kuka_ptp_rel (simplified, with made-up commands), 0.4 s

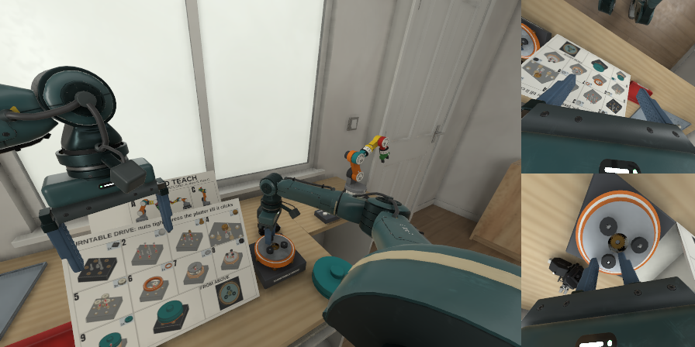R joints 52 65 -53 85 75 -90 -13, 467 -446 93, 0 0 -100, -46 89 0, 36. L joints 110 2 -82 78 -71 102 -100, 412 -65 356, 0 0 -100, 0 100 0, 110. Torso joints 391. Base. Camera 98 -62 573, 68 -62 -40, -67 -74 0

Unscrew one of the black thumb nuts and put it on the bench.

R: PTP_REL {A1 -2.57, A2 -0.92, A3 3.89, A4 -0.07, A5 -1.63, A6 -1.50, A7 48.67}
